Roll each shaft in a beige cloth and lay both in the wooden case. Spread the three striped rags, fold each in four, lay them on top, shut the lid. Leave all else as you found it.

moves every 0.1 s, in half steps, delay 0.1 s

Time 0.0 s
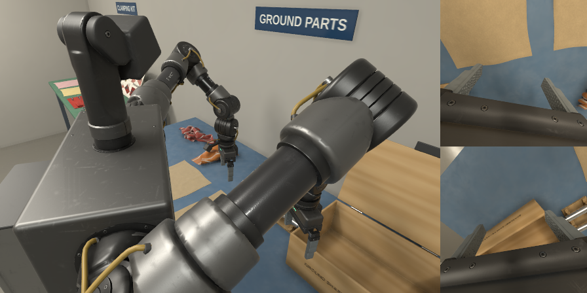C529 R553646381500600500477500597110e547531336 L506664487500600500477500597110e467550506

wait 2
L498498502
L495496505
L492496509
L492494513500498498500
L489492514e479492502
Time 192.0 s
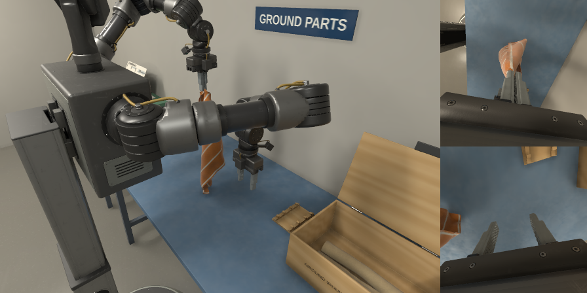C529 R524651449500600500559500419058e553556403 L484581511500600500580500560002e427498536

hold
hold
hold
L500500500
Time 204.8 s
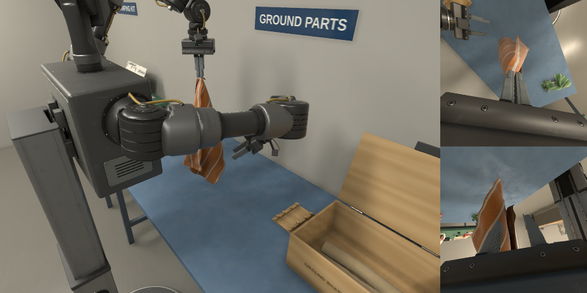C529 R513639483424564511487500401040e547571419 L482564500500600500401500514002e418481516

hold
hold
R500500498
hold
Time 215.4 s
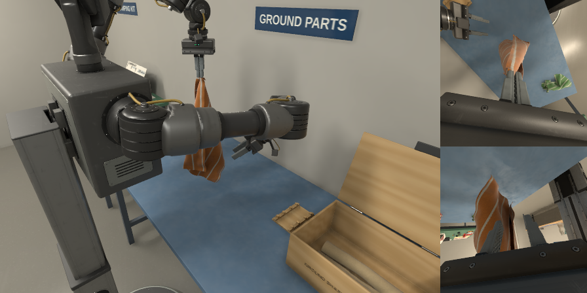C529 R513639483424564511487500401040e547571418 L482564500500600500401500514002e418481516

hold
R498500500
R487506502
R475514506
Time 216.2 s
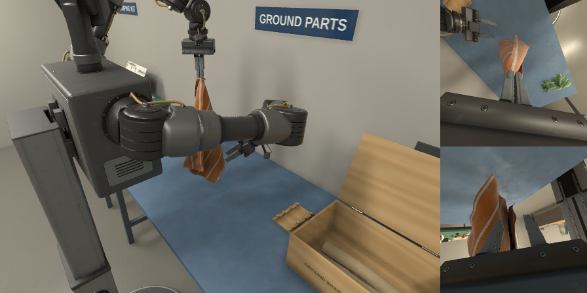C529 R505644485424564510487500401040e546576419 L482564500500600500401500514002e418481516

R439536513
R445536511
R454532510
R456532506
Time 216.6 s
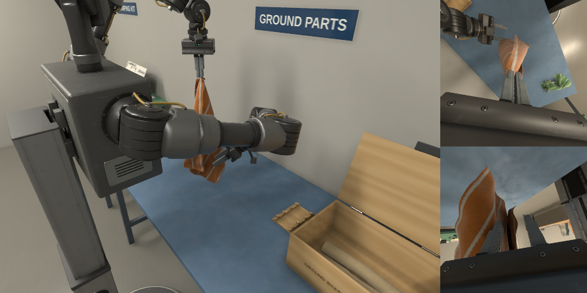C529 R493651488424564510487500401040e543584420 L482564500500600500401500514002e418481516

R460530507
R462532505
R467528504
R471524503
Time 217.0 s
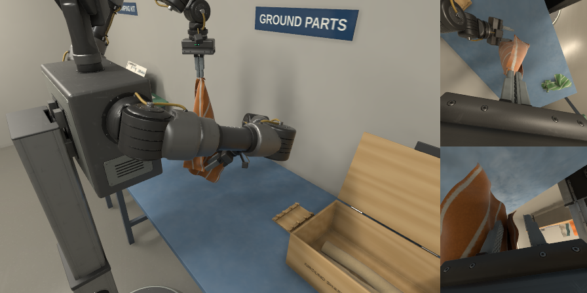C529 R485657489424564510487500401040e540590422 L482564500500600500401500514002e418481516

R483514503
R494506501
hold
hold
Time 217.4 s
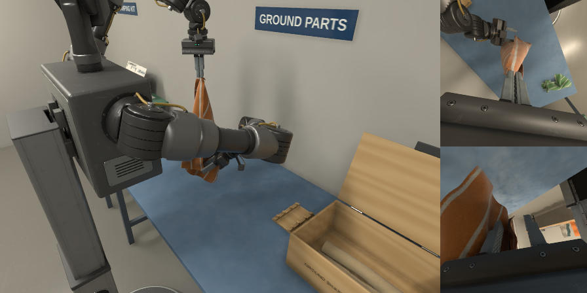C529 R482660490424564510487500401040e539593423 L482564500500600500401500514002e418481516

hold
hold
hold
hold
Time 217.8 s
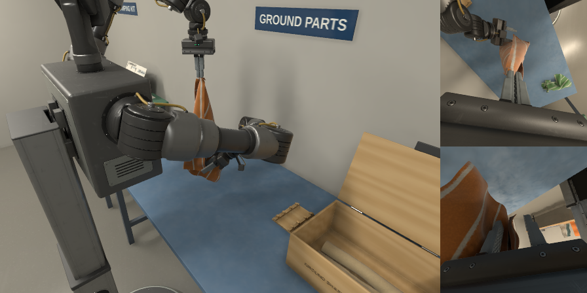C529 R482660490424564510487500401040e539593423 L482564500500600500401500514002e418481516

hold
hold
hold
hold
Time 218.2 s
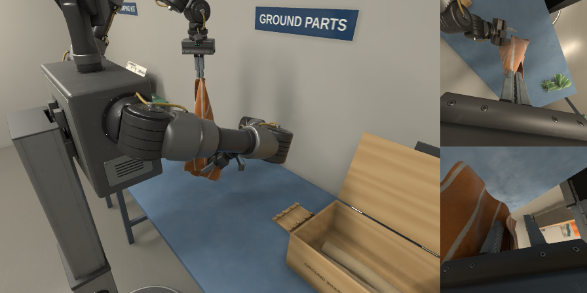C529 R482660490424564510487500401040e539593423 L482564500500600500401500514002e418481516

hold
hold
hold
hold
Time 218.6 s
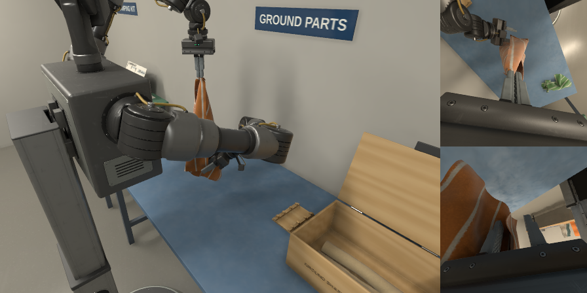C529 R482660490424564510487500401040e539593423 L482564500500600500401500514002e418481516

hold
hold
hold
hold
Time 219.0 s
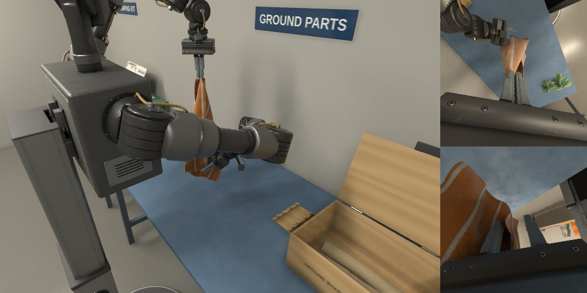C529 R482660490424564510487500401040e539593423 L482564500500600500401500514002e418481516

hold
hold
hold
hold
hold
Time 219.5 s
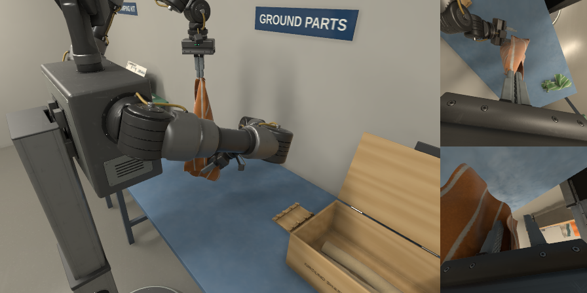C529 R482660490424564510487500401040e539593423 L482564500500600500401500514002e418481516

hold
hold
hold
hold
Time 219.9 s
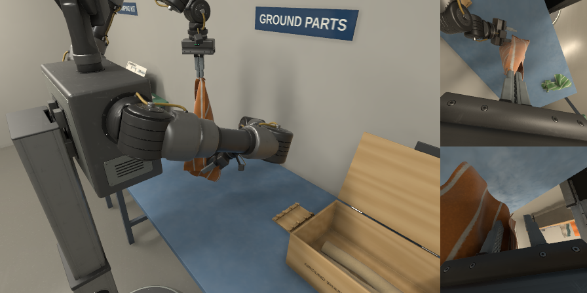C529 R482660490424564510487500401040e539593423 L482564500500600500401500514002e418481516

hold
hold
hold
hold
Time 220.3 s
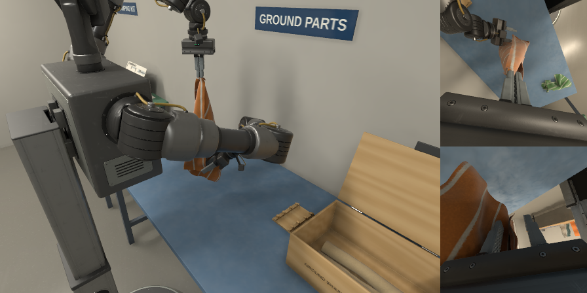C529 R482660490424564510487500401040e539593423 L482564500500600500401500514002e418481516

hold
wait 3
R496504499500500500492
R492506501500500500486
R487510502
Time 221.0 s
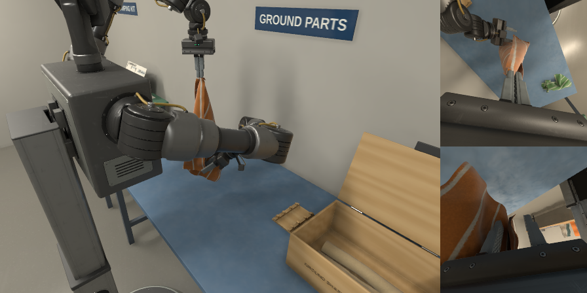C529 R482660490424564511487500401040e539593423 L482564500500600500401500514002e418481516

R486510501
R484512501
R486512501
R489508502
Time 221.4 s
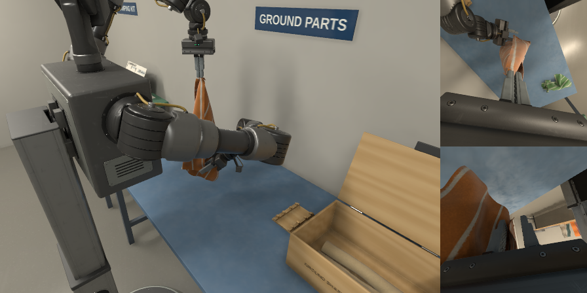C529 R479662490424564510487500401026e538595424 L482564500500600500401500514002e418481516

hold
R500500500
hold
hold
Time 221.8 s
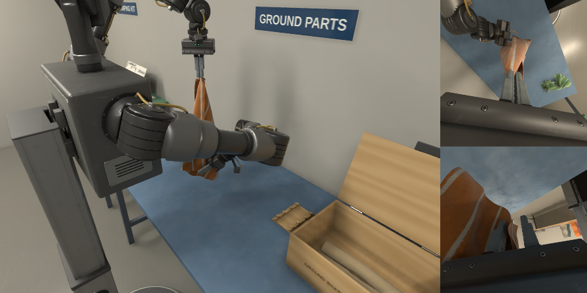C529 R478663490424564510487500401026e537596424 L482564500500600500401500514002e418481516

hold
hold
hold
hold
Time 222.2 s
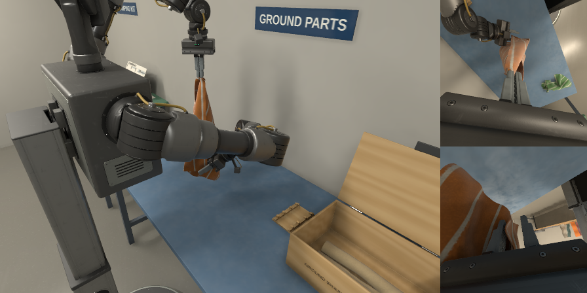C529 R478663490424564510487500401026e537596424 L482564500500600500401500514002e418481516

hold
hold
hold
hold
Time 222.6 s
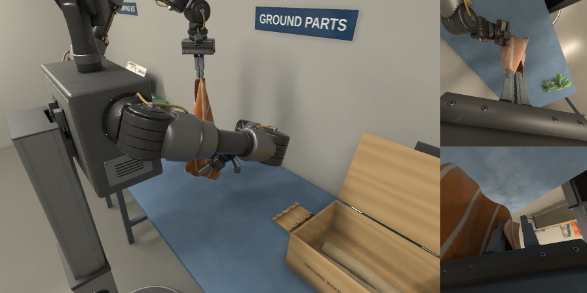C529 R478663490424564510487500401026e537596424 L482564500500600500401500514002e418481516

hold
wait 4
R500500500500500500491
hold
hold
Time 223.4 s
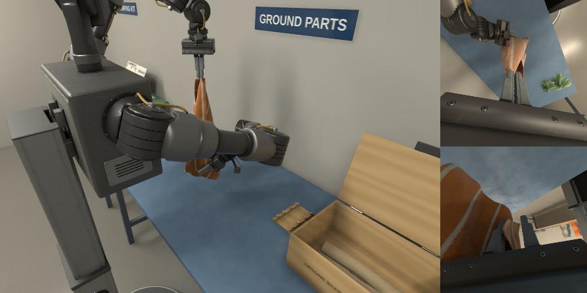C529 R478663490424564510487500401025e537596424 L482564500500600500401500514002e418481516

hold
R498500500500500500492
hold
hold
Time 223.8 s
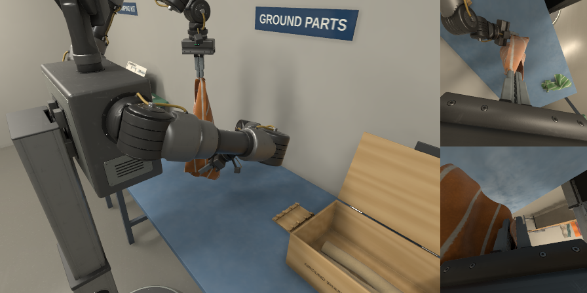C529 R478663490424564510487500401009e537596424 L482564500500600500401500514002e418481516

hold
R500500500500500500495
hold
hold
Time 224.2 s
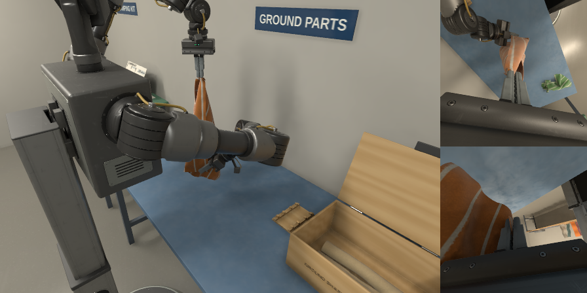C529 R478664490424564510487500401002e537596424 L482564500500600500401500514002e418481516

hold
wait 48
R503492492497504495500e511486494 L493496507500488502500
R508484487491506492500e515480486 L487492514501474504500
R511478482490508490500 L482490519503466505500
